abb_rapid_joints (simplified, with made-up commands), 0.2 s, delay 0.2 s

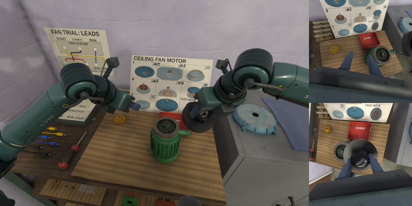R joints 86 36 -81 112 -104 78 -128, 472 -61 253, 32 26 -91, 42 -90 -11, 48. L joints 38 44 -30 130 -132 90 30, 469 171 254, 61 -26 -75, -41 -91 -1, 42. Torso joints 460. Base. Head 12 40. Camera 113 17 578, 75 15 -64, 20 -98 0
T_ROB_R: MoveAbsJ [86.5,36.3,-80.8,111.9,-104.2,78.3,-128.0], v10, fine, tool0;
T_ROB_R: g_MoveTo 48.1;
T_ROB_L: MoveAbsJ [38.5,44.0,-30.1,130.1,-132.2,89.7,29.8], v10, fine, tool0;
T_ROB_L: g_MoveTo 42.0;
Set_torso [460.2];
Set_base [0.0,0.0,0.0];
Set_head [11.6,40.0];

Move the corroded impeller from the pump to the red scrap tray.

T_ROB_R: MoveAbsJ [82.7,48.4,-78.9,121.9,-112.7,71.6,-118.5], v300, fine, tool0;
T_ROB_R: g_MoveTo 38.7;
T_ROB_L: MoveAbsJ [45.0,29.7,-42.7,127.5,-141.5,95.0,35.2], v300, fine, tool0;
Set_base [-0.2,-0.1,0.0];
